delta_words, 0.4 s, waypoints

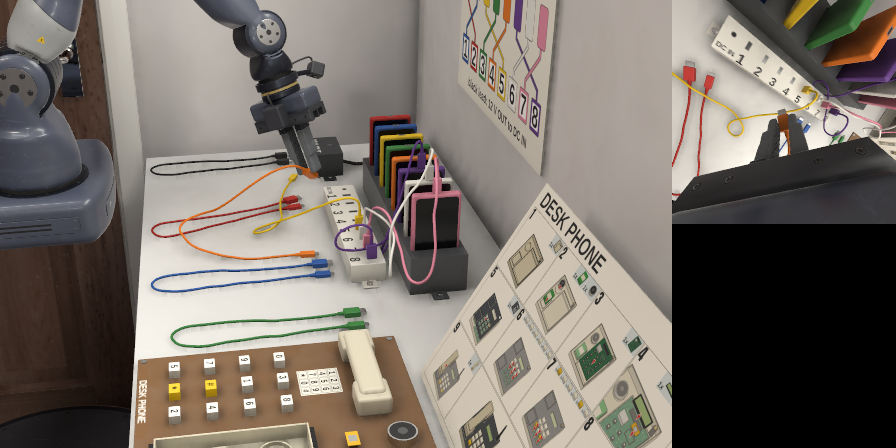R -52 604 1439, 32 93 -18, 81 -37 -45, 15. Base. Camera 1535, 0 44 90, 100 1 0

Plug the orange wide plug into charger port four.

R right 24 away 19 tipnear 19 ccw 16 tipleft 12 close 15 B500500500
